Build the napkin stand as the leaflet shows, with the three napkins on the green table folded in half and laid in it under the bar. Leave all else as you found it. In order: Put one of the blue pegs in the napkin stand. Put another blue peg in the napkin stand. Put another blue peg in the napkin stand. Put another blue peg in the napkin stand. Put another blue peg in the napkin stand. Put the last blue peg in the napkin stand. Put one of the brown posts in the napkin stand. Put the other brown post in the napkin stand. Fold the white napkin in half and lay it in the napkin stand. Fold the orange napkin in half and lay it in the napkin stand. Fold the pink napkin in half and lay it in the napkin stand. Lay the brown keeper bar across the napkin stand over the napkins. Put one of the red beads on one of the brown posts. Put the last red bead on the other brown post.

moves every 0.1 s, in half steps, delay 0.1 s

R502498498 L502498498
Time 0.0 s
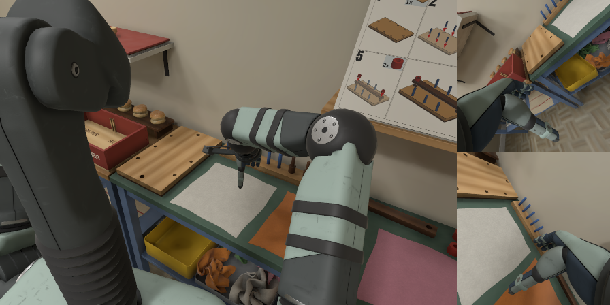C536 R514636414500600499530501595080t513490603i518589604m503590605r489590602e540558337 L391646401500600500469500405081t513510603i518411604m503411605r489410602e415547361

E490494
E466480
E433460
E401441
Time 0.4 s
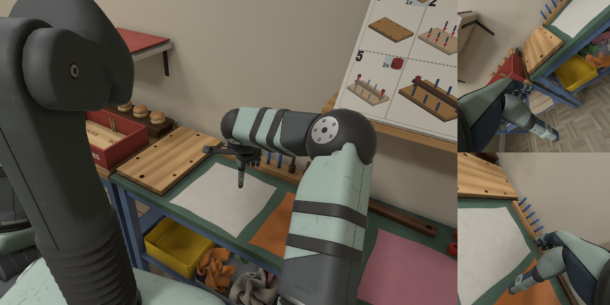C536 R514636414500600499530501595080t513490603i518589604m503590605r489590602e540558337 L391646401500600500469500405081t513510603i518411604m503411605r489410602e415547361

E380429
E376426
E388434
E416450
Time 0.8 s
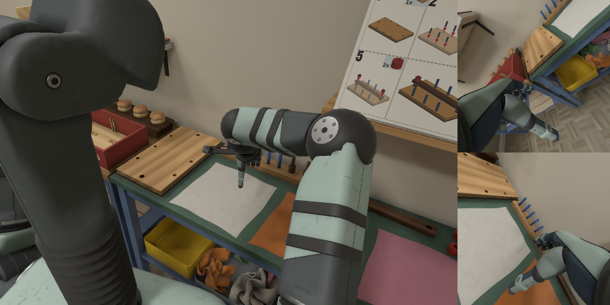C536 R514636414500600499530501595080t513490603i518589604m503590605r489590602e540558337 L391646401500600500469500405081t513510603i518411604m503411605r489410602e415547361

L500498497 E451471
hold
hold
hold
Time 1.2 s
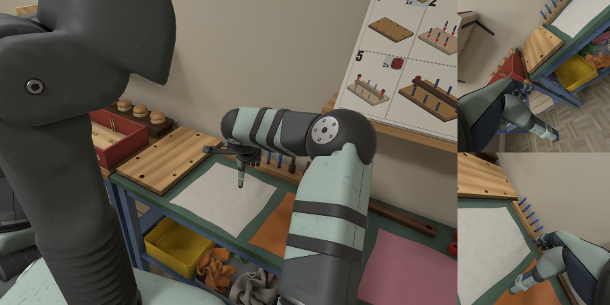C536 R514636414500600499530501595080t513490603i518589604m503590605r489590602e540558337 L391646401500600500469500405081t513510603i518411604m503411605r489410602e415547361

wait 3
E503502
E519511
E547526
E579544
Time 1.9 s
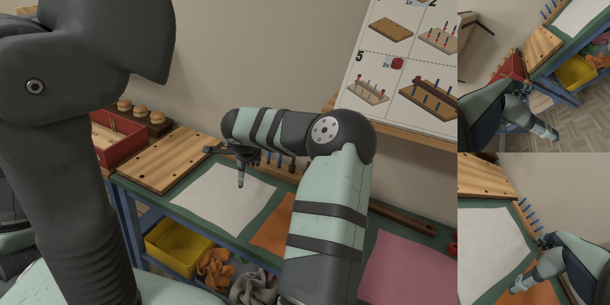C536 R514636414500600499530501595080t513490603i518589604m503590605r489590602e540558337 L391646401500600500469500405081t513510603i518411604m503411605r489410602e415547361

E609561
E632574
E647582
E650584
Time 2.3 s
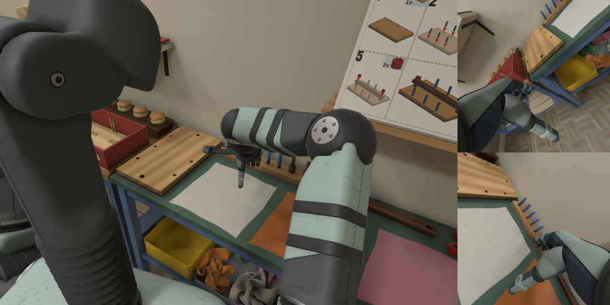C536 R514636414500600499530501595080t513490603i518589604m503590605r489590602e540558337 L391646401500600500469500405081t513510603i518411604m503411605r489410602e415547361

E643580
E626571
E600556
E567537
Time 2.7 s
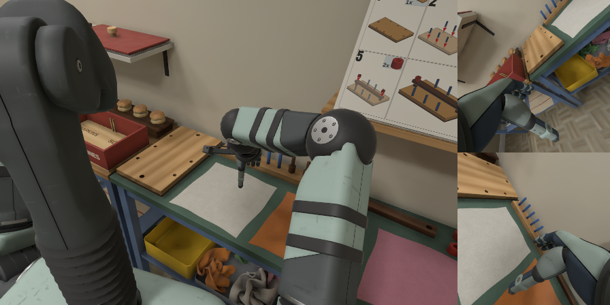C536 R514636414500600499530501595080t513490603i518589604m503590605r489590602e540558337 L391646401500600500470500405081t513510603i518411604m503411605r489410602e415547361

hold
hold
hold
hold
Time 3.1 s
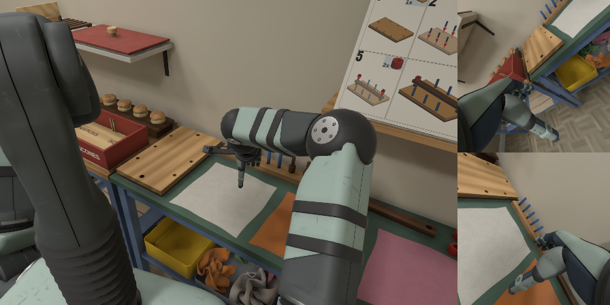C536 R514636414500600499530501595080t513490603i518589604m503590605r489590602e540558337 L391646401500600500469500405081t513510603i518411604m503411605r489410602e415547361

hold
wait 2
E492498
E470493
E438485
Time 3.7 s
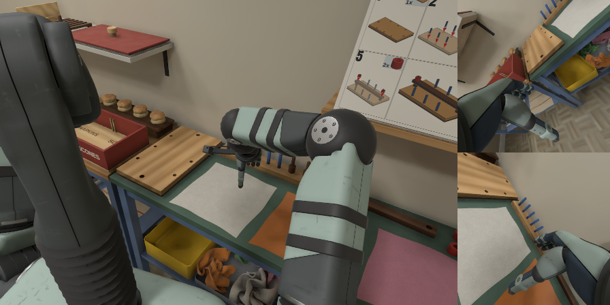C536 R514636414500600499530501595080t513490603i518589604m503590605r489590602e540558337 L391646401500600500469500405081t513510603i518411604m503411605r489410602e415547361

E405477
E380470
E366467
E366467
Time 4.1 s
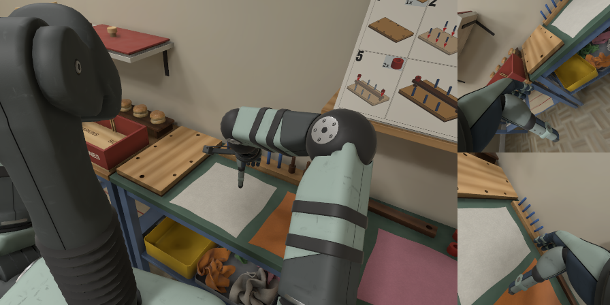C536 R514636414500600499530501595080t513490603i518589604m503590605r489590602e540558337 L391646401500600500469500405081t513510603i518411604m503411605r489410602e415547361

E380471
E407477
E442486
hold
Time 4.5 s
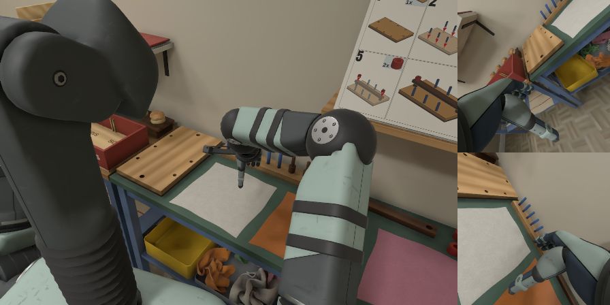C536 R514636414500600499530501595080t513490603i518589604m503590605r489590602e540558337 L391646401500600500469500405081t513510603i518411604m503411605r489410602e415547361

hold
hold
hold
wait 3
R501492497e499494503 L501490497e501494502
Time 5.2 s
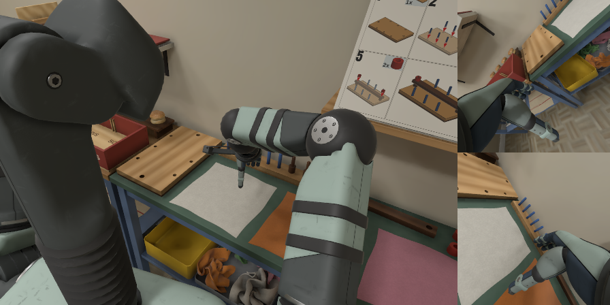C536 R514636414500600499530501595080t513490603i518589604m503590605r489590602e540558337 L391646401500600500469500405081t513510603i518411604m503411605r489410602e415547361

R501478497e499480503 L501476497e501480502
R501462497e499466503 L501462497e501466502
R500450496e500458500 L501452497e503458498
R502446496e499456498 L501446497e506456494
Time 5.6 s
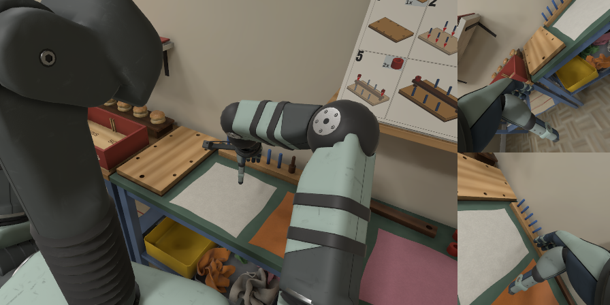C536 R514629414500600499530501595080t513490603i518589604m503590605r489590602e540551337 L391640401500600500469500405081t513510603i518411604m503411605r489410602e415540360

R502454496e500460500 L501452497e503458498
R501458497e499462503 L501458497e501460502
R501462497e499464503 L501462497e500464504
R501464497e499464503 L501462497e500464504
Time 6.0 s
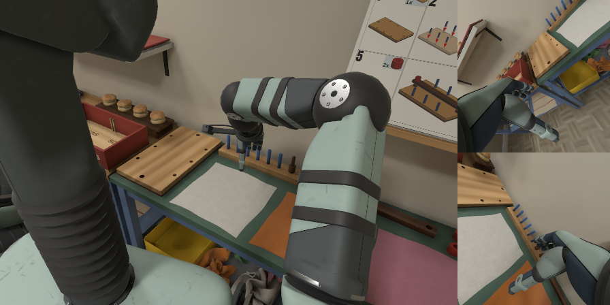C536 R514619414500600499530501595080t513490603i518589604m503590605r489590602e540542337 L391630401500600500469500405081t513510603i518411604m503411605r489410602e415530360

R501462497e499464503 L501460497e502462503
R501462497e500464504 L502462496e500464504
R501472497e499468507 L502472496e497470511
Le496486509
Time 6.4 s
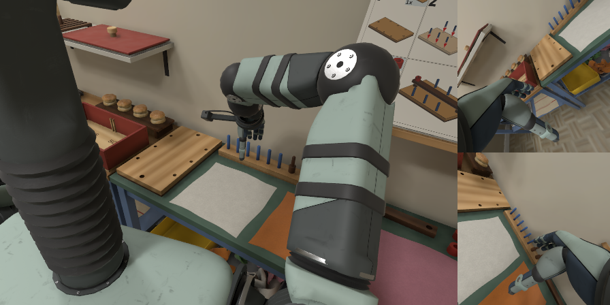C536 R514611414500600499530501595080t513490603i518589604m503590605r489590602e540534337 L391622401500600500469500405081t513510603i518411604m503411605r489410602e415522360

hold
hold
hold
hold
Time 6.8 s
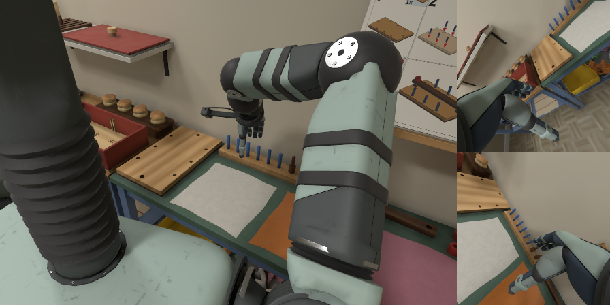C536 R514611414500600499530501595080t513490603i518589604m503590605r489590602e540534337 L391622401500600500469500405081t513510603i518411604m503411605r489410602e415522361

R502496496 L501496497 B500501499
B504506495
B512515487
B520526477
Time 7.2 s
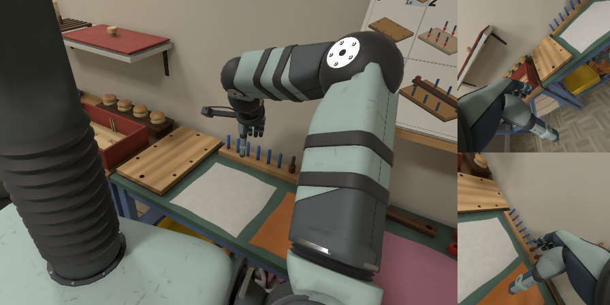C536 R515610414500600499531501595080t513490603i518589604m503590605r489590602e539534339 L392621403500600501468501405081t513510603i518411604m503411605r489410602e414522365

B527536469
B532543463
B536546459
B537548457
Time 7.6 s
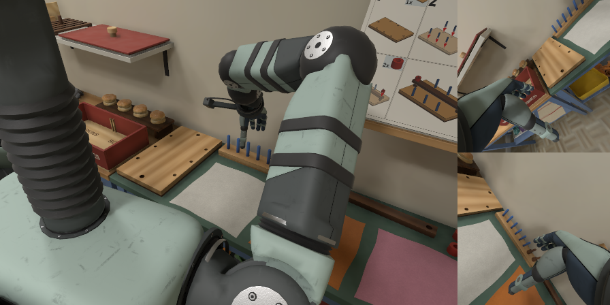C536 R516611427500600499541501591080t513490603i518589604m503590605r489590602e532534349 L392622428500600500459500409081t513510603i518411604m503411605r489410602e411522389

B536547458
B533542462
B528536468
B521528476
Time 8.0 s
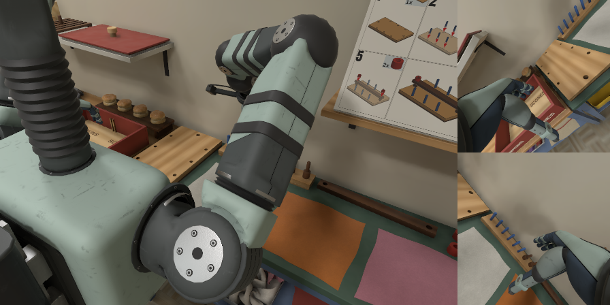C536 R519611441500600499552501586080t513490603i518589604m503590605r489590602e526533361 L397622457500600500448500415081t513510603i518411604m503411605r489410602e411522414

B513518484
hold
B501505499
B501512501
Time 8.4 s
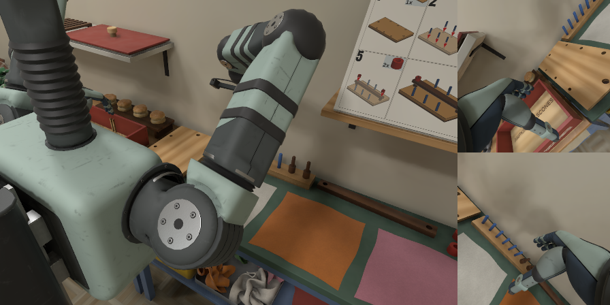C536 R521611445500600499555501584080t513490603i518589604m503590605r489590602e525533363 L399622466500600500445500417081t513510603i518411604m503411605r489410602e411521420

B502523500
B503532500
B504540500
B505547500
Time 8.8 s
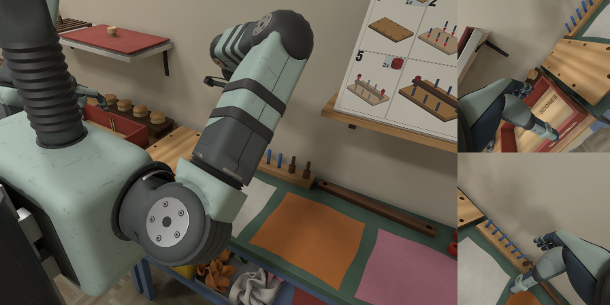C536 R512611451500600499555501584080t513490603i518589604m503590605r489590602e514534373 L391621473500600501445500417081t513510603i518411604m503411605r489410602e400522429

B505552500
B505555500
B505558500
B505559500
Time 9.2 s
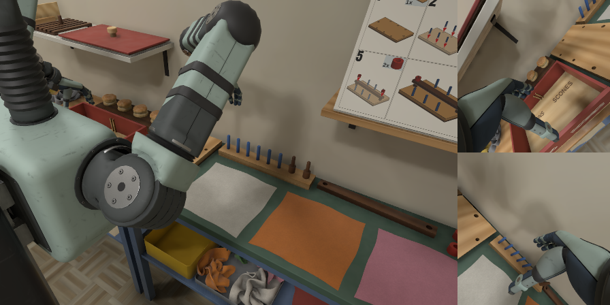C536 R494611466500600499555501584080t513490603i518589604m503590605r489590602e495533388 L372621487500600501445500417081t513510603i518411604m503411605r489410602e381522444

B506557500
B506555501
B505550501
B504545500
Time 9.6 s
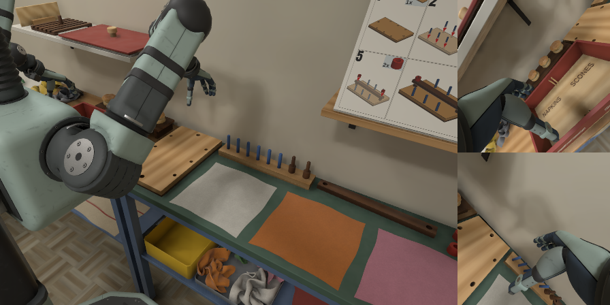C536 R473611483500600499555501584080t513490603i518589604m503590605r489590602e476534403 L352622504500600500445500417081t513510603i518411604m503411605r489410602e362522460

B504538500
B503531500
B502522500
B501512500
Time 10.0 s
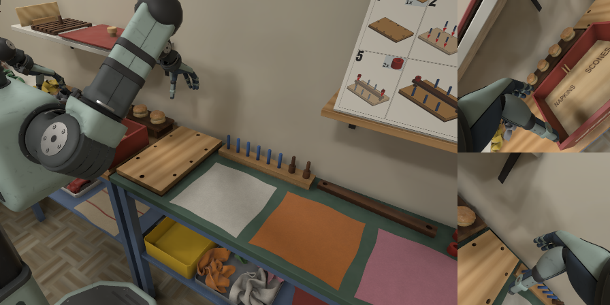C536 R461611493500600499555501584080t513490603i518589604m503590605r489590602e465533412 L340622514500600500445500417081t513510603i518411604m503411605r489410602e351522468

hold
hold
hold
hold
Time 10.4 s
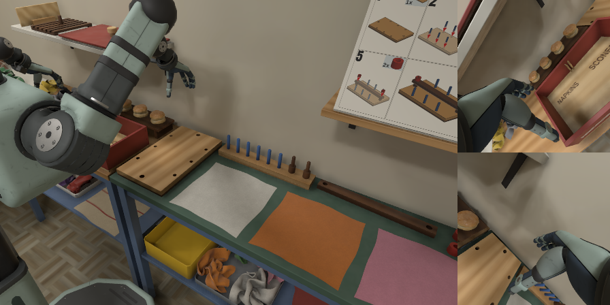C536 R461611493500600499555501584080t513490603i518589604m503590605r489590602e464533412 L339621514500600501445500417081t513510603i518411604m503411605r489410602e350522469

hold
hold
hold
hold
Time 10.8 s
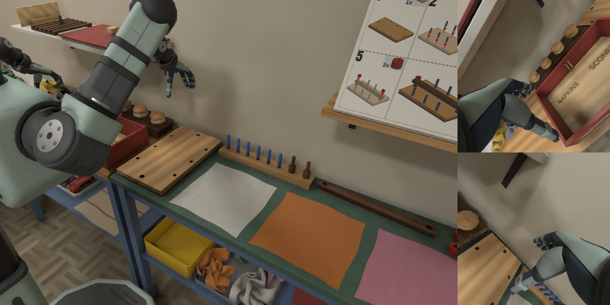C536 R460611494500600499555501584080t513490603i518589604m503590605r489590602e464533413 L338622515500600500445500417081t513510603i518411604m503411605r489410602e350522469

hold
L500498497
Ri501500500r500487501
Ri502500500m501500500r500463494
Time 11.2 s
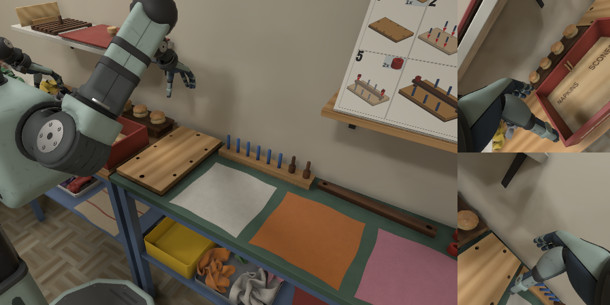C536 R460611493500600499555501584080t513490603i518589604m503590605r489590602e464533413 L339621515500600500445500417081t513510603i518411604m503411605r489410602e350522469

Rm502500500r502447471
Rr502459456
Rr502483463
Rr501497482
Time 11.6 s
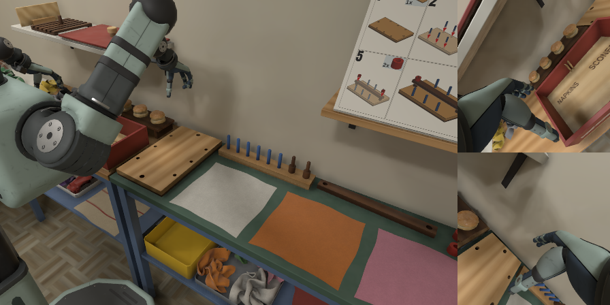C536 R460611493500600499555501584080t513490603i520589604m505590605r491534568e464533413 L338621515500600500445500417081t513510603i518411604m503411605r489410602e350522469

Rr500499494
Rt500501500i500496501m500499500r500500496
R506504497t500504501i500493501m500496500r500500497
R516510496t500507501i500490501m500492500
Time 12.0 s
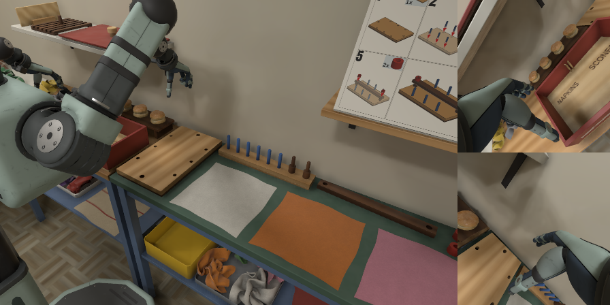C536 R460611494500600499555501584080t513490603i520587605m505589605r491534556e464534413 L338621515500600500445500417081t513510603i518411604m503411605r489410602e350522469

R530516496t500510501i500490500m500490500
R538522496t500511500i500490500m500489500
R547528495t500511500i500490500m500489500
R555534493t500511500i500489500m500489500
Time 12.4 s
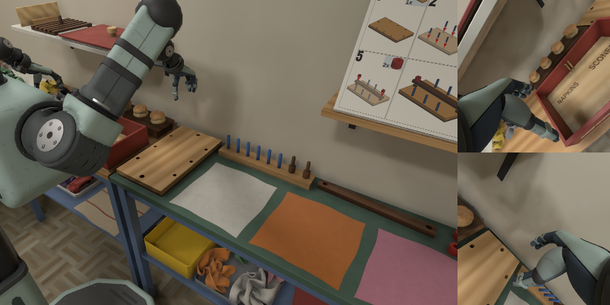C536 R467615493500600499555501584060t513502604i520574605m505577605r492534555e469537412 L338621515500600500445500417081t513510603i518411604m503411605r489410602e350522469

R558536493t500511500i500491500m500489500
R559536494t500505500i500496500m500495500
R559536494t500504500i500497500m500495500
R559536494t500503500m500496500
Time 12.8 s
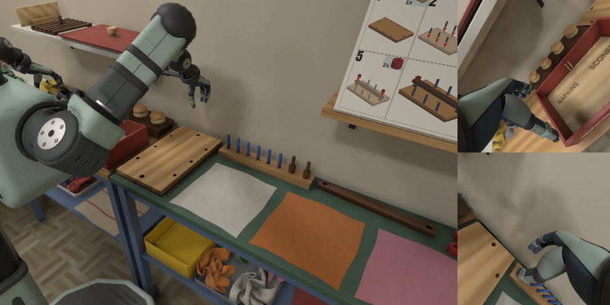C536 R480623492500600499555501584040t513512604i520564606m505566605r492534555e476542411 L338621515500600500445500417081t513510603i518411604m503411605r489410602e350522469

R559538494t499500500i500499500m500499500
R559536494503502500500t500507499i500496499m500496499
R557540494t500501500i501500500m500499500
R552546495t500502500i500499500
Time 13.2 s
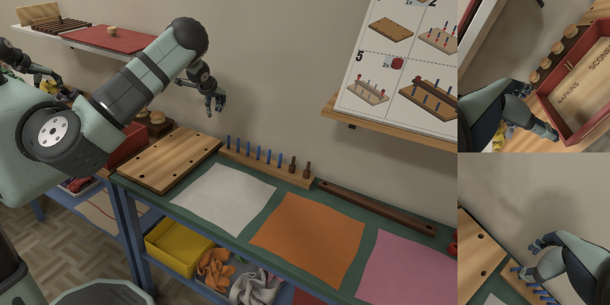C536 R493632492500600500555501583033t513516604i520561605m505562605r492534555e481549410 L338621515500600500445500417081t513510603i518411604m503411605r489410602e350522469

R542550497i500502500
R531554500i500501500
R520548500
R513540499
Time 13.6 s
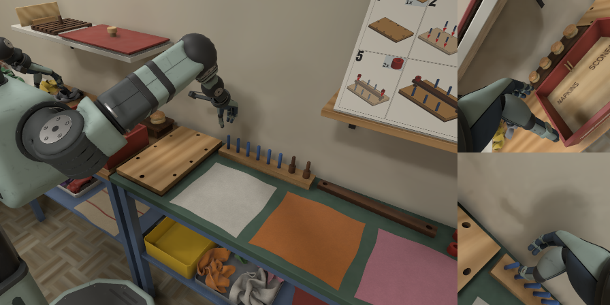C536 R501644492499600499555501583033t512516604i520562605m505561605r492534555e484557412 L339621515500600500445500417081t513510603i518411604m503411605r489410602e350522469

R510530501m500503500
R509522503
R506510503m500505500
Rm500506500
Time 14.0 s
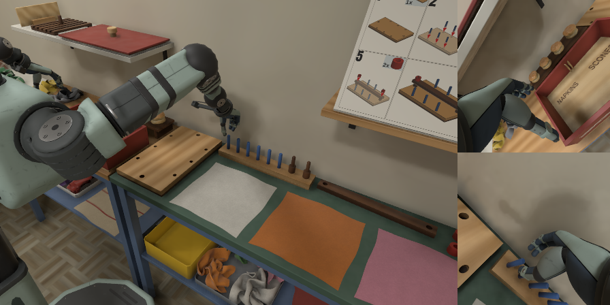C536 R503649491500600500555500583031t512516604i520563605m505559605r492534555e485560413 L338621514500600501445500417081t513510603i518411604m503411605r489410602e350522469

Rm500507501
Rm500508501
Rm500509501
R501500501499502501500m500509500
R500500497499504501500m500510500e503506500
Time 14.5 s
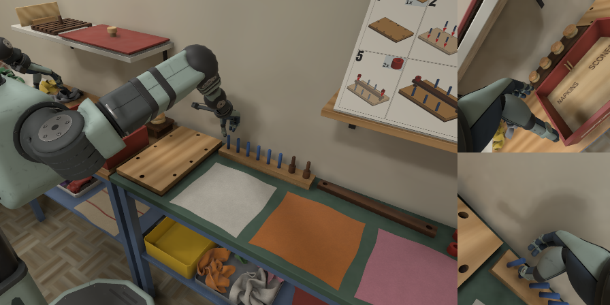C536 R502650491501600501556499583033t512516604i520563605m505561605r492534555e485560413 L338621514500600501445500417081t513510603i518411604m503411605r489410602e350522469

R497500492499508501500
R496498490499510501500
R496496490499514501500m500504500
R496496493499520501500m500501500
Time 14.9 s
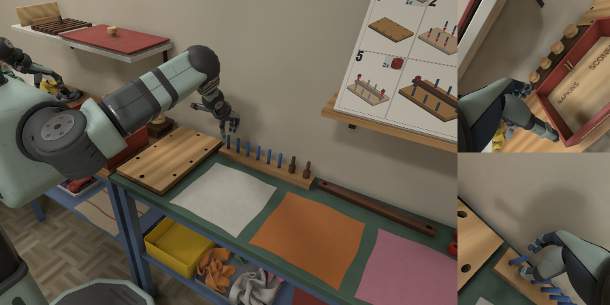C536 R502650490500600500562500579037t512516604i520563605m505569605r492534555e485560413 L339621515500600500445500417081t513510603i518411604m503411605r489410602e350522469

R496496496500522500500m500496500
R497498497500522500500m500494500
R500500497500524500500
R499500499500524500500m500497500
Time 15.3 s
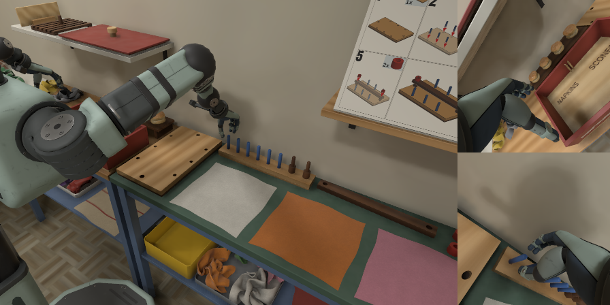C536 R501650490500600500575500566034t512516604i520563605m505564605r492534555e482561416 L338621515500600500445500417081t513510603i518411604m503411605r489410602e350522469

R500500497500524500500
R500500497500524500500
R500500497500524500500
R499500499500522500500
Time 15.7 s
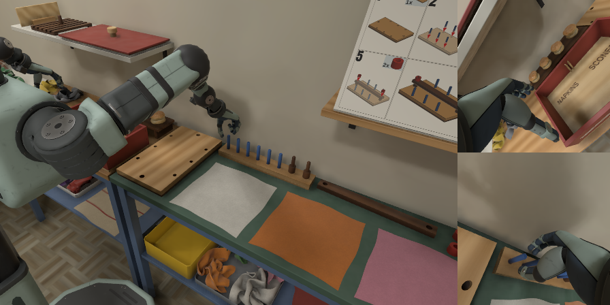C536 R501650490500600500586500551033t512516604i520563605m505563605r492534555e478562420 L338621515500600500445500417081t513510603i518411604m503411605r489410602e350522469

R500500500500524500500
R501500501500524500500
R504502501500524500500
R506502503500524500500
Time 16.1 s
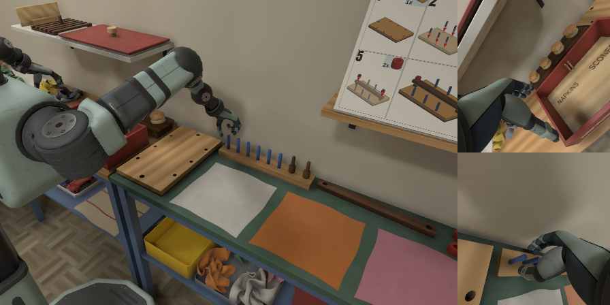C536 R502651490500600500594500535033t512516604i520563605m505563605r492534555e474566425 L338621515500600500445500417081t513510603i518411604m503411605r489410602e350522469

R503506503500522500500
R503512503500520500500
R503520500500514500500
R503530497
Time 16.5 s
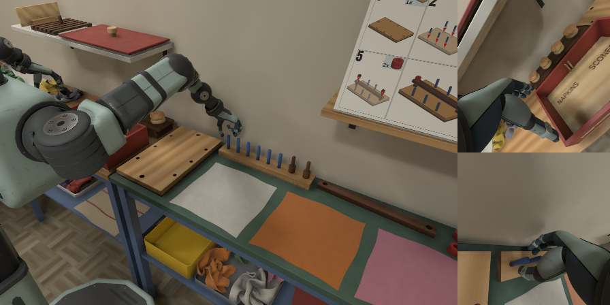C536 R502654492500600500598500521033t512516604i520563605m505563605r492534555e469572429 L338621515500600500445500417081t513510603i518411604m503411605r489410602e350522469

R503530497
R501524496501500499500
R499516496
R497510497
